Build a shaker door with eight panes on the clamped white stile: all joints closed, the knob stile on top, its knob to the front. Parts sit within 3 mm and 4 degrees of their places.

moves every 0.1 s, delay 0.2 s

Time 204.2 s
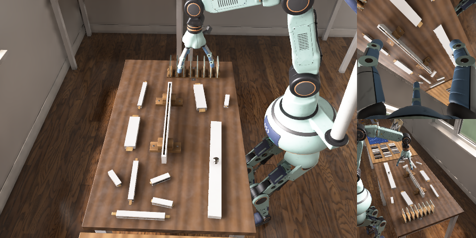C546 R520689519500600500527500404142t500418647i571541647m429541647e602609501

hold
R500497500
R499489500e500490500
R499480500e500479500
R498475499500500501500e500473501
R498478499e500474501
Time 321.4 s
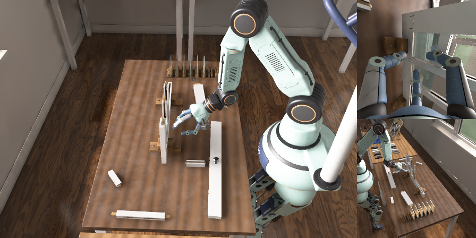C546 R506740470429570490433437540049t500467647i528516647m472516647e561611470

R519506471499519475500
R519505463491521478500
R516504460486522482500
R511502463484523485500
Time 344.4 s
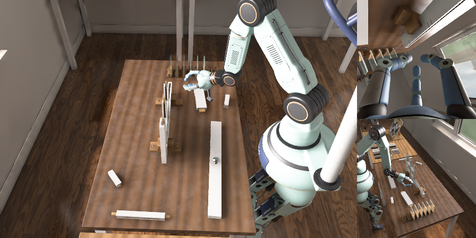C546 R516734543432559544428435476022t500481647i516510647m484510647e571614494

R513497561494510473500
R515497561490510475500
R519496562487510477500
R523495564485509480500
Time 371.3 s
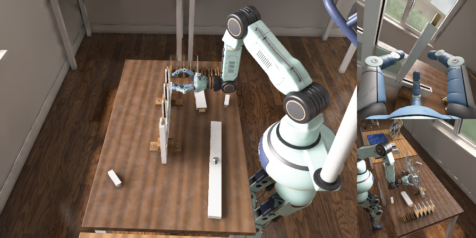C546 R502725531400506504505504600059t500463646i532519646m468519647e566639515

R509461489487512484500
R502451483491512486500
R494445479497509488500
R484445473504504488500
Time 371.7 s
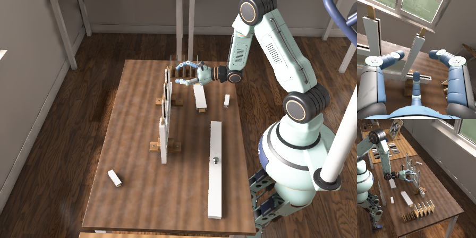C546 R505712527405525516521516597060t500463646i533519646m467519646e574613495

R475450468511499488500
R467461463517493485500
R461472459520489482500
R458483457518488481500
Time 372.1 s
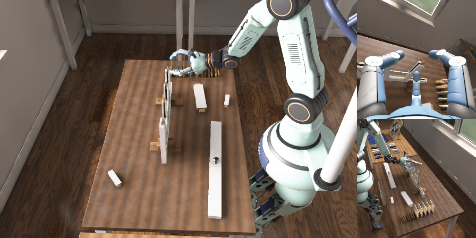C546 R496691513411540521522497598060t500463646i533519646m467519646e588596467

R458494455514489481500
R460504454509491481500
R461512453505494481500
R463518455501498483500
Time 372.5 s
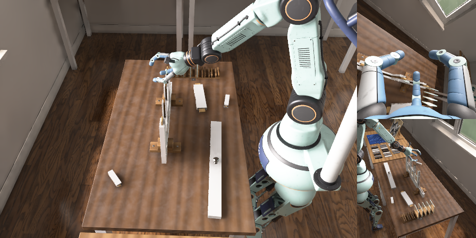C546 R478688493422560518501472596060t500463646i533519646m467519646e588595459

R465524454497501483500
R469528454495504484500
R471530454493507484500
R474532456491510486500
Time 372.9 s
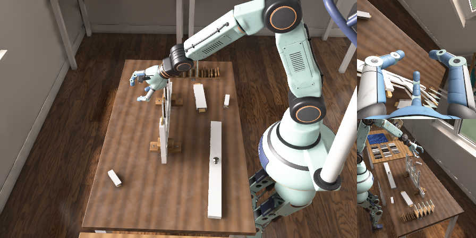C546 R464698474440578517495475597060t500463646i533519646m467519646e572602455

R476534457489513487500
R477536459489517487500
R479537461489519488500
R480540462489521489500
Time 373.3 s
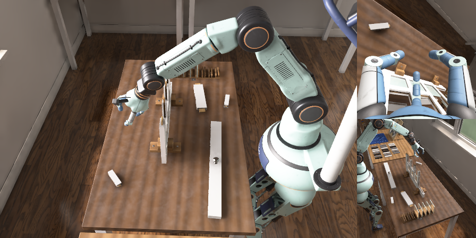C546 R452715452465592514514490599060t500463646i533519646m467519646e553615449

R481541463489522490500
R484542466490523491500
R486543469491525491500
R488544474491526491500
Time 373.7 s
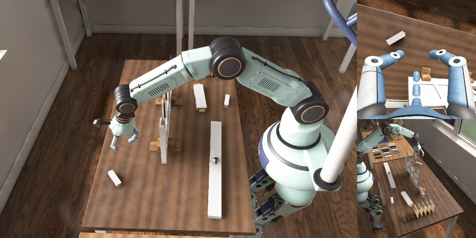C546 R445733436484598508547500588060t500463646i533519646m467519646e537637442

R489541480492525493500
R492535486494522495500
R496529491496517496500
R498522495497511497500
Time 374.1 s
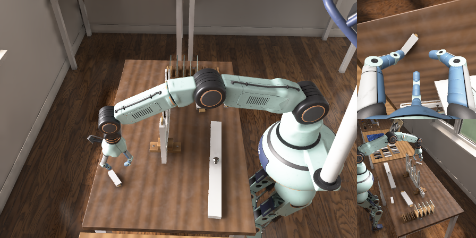C546 R442749428496600502573501569060t500463646i533519646m467519646e527663439

R499516498
R500508500
hold
hold
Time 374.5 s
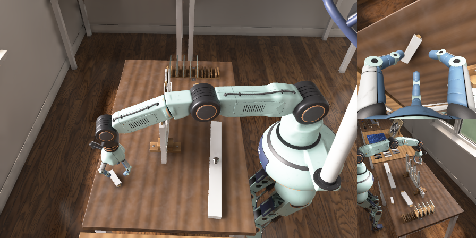C546 R442756427499600500579501561060t500463646i533519646m467519646e525673439

R499500500500501500500
hold
R500500500500500500500
hold
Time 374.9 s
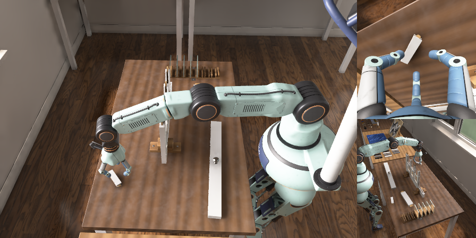C546 R441756427499600500580501561060t500463646i533519646m467519646e525673439

hold
Rt500496500i492495500m509495500
Ri494496502m506497502
Ri494496502m506497502
Ri494496502m506497502
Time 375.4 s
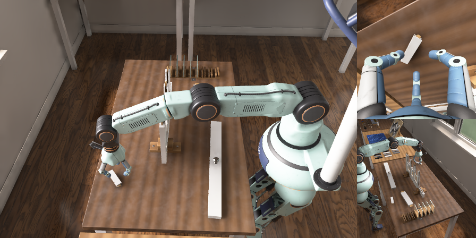C546 R442756427499600500579501561056t500461646i530517647m470517647e525673439

Ri494496501m506496501
Ri494497501m506496501
Ri493496501m507496501
Ri492496500m508496500
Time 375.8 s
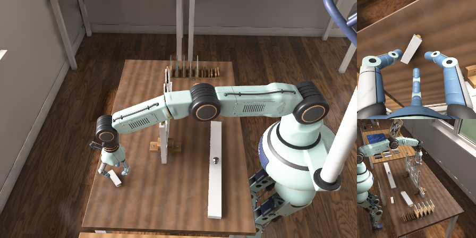C546 R442756427499600500579501561047t500459646i523513649m477513649e525673439

Ri491495498m509495498
Ri490494497m510494497
Ri491495497m509495497
hold
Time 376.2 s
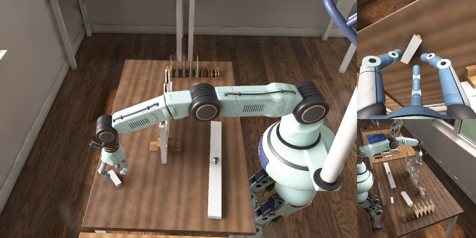C546 R442756427499600500579501561033t500459646i514508649m486508649e525673439

R500501500
R499508500m501499500
R498515501
R499518501
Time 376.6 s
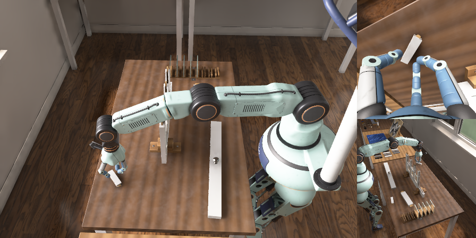C546 R441757427499600500579501561023t500459646i507504647m493504647e525674439

R500517500
R500514500
R499510500
R497505499
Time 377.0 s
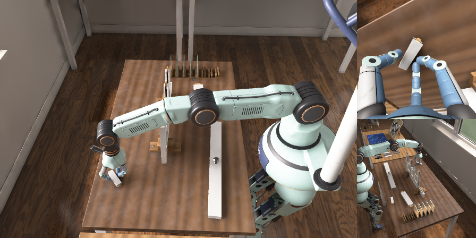C546 R441764427500600500579501561023t500459646i507504647m492504647e525681439

R496501497
hold
hold
R500500500
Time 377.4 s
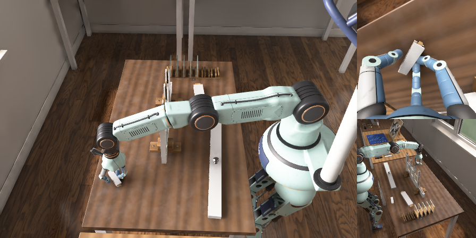C546 R440766426499600500579501561023t500459646i507504647m492504647e525687438

hold
Rt500510500
Rt500513501
Rt500513500
Rt500509500
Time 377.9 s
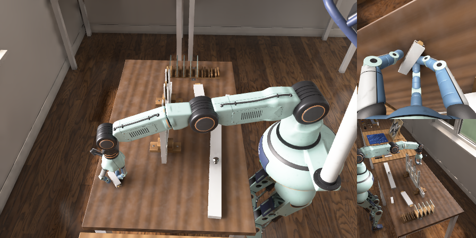C546 R440766426499600500579501561018t500467647i507504647m492504647e525687438

Rt500513498
Rt500516497i499498500m502498499
Rt500517496i499495499m502496498
Rt500518494i499492498m503493497
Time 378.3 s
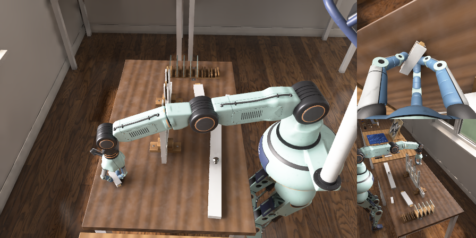C546 R440765426499600500579501561015t500474648i507507647m493507647e525687438

Rt500516493i498488497m503489496
Rt500514493i497485496m503485495
hold
hold
hold
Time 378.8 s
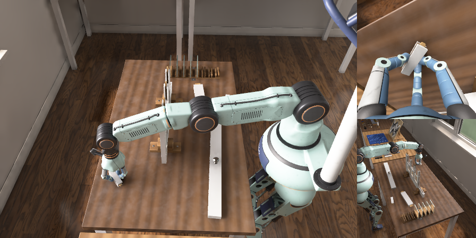C546 R440766426499600500579501561014t500474648i507506648m493506647e525687438

R500490500
R500479500500499501500
R500473502502493502500
R501471504503485502500
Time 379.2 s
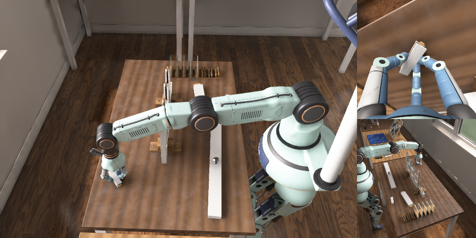C546 R440763426499600500579501561014t500473648i507505648m493505647e525681438

R504466507504478503500
R507461511506473504500
R510458516507470505500
R511459519508470506500
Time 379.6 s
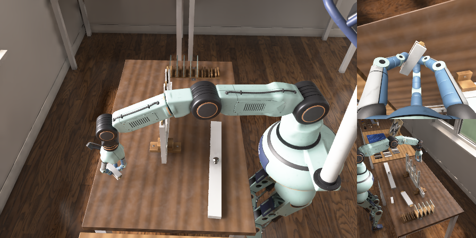C546 R441747430493600505556500583014t500473648i507505648m493505647e528659439

R513459522509470507500
R515461523509471507500
R516462525510471507500
R518462527511471507500
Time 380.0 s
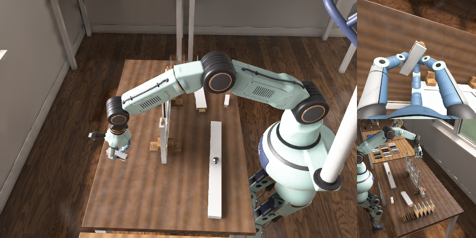C546 R446731438480597511520493598014t500473648i507505648m493505647e539634442

R519464528511472508500
R520464529512473508500
R522466530513474509500
R524467530514474509500
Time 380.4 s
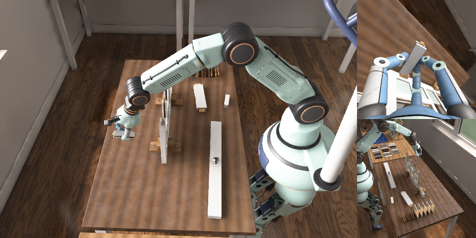C546 R454713452460591514475475593014t500473648i507505648m493505647e554614448

R525469530515474509500
R527471532517475510500
R529474533518477511500
R533475534518477511500
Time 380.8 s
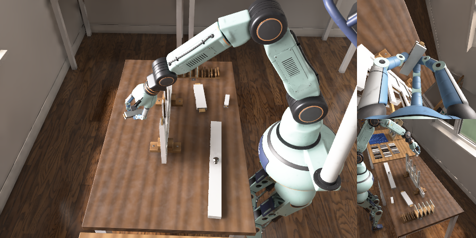C546 R463700463443581514450453573014t500473648i507505648m493505647e573601453

R537479535519479511500
R541484538519480511500
R544491539518484511500
R547498540516487511500
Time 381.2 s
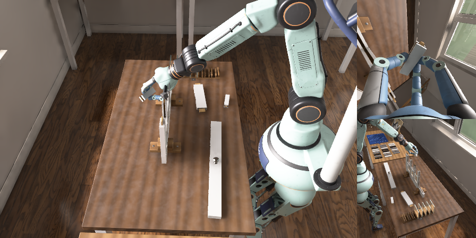C546 R478690479425566512442427537014t500473648i507505648m493505647e591594456

R546509540510493511500
R542520540502497511500
R533532539493502512500
R525541537485505514500
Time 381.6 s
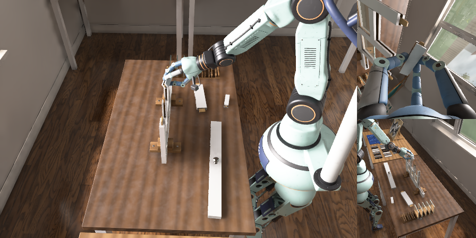C546 R498691495414550510452413513014t500473648i507505648m493505647e595593460

R514545532479507516500
R506543527476507518500
R499537521477506520500
R495530516479504522500
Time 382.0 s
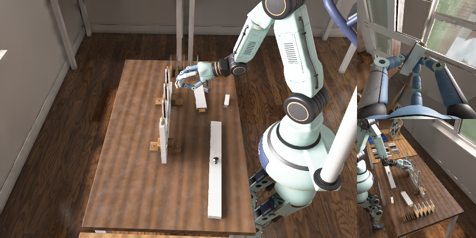C546 R506708510406532507472412538013t500473648i507505648m493505647e576608488

R494522510483502521500
R494515506487500518500
R490508503492499512500
R488503501497500505500
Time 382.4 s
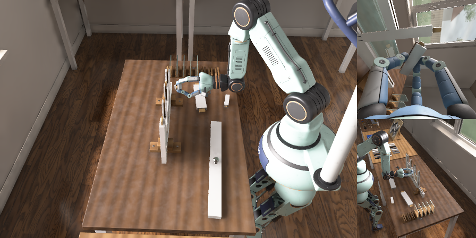C546 R504719517400505505500423564013t500473648i507505648m492505647e563632508

R492500499
hold
R500500500500500500500
hold
